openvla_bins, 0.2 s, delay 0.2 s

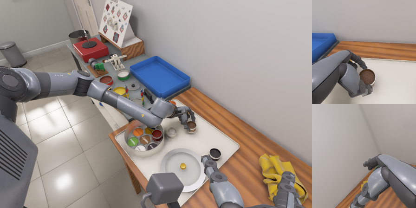R 142 111 281, 32 -30 90, 94 21 -26, 96, tips 17 -13 122, 29 106 123, 6 107 125, -18 107 121. L 169 99 871, 47 78 41, -41 60 -68, 27, tips 16 -15 123, 26 -73 125, 6 -44 70, -13 -40 62. Base. Camera 1543, -5 -71 -70

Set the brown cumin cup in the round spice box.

128 128 128 128 128 128 255 128 128 128 128 128 128 128 128 128 128 128 128 105 121 114 126 132 132 33 128 128 128 128 128 128 128 128 127 128 128 127 128 128 128
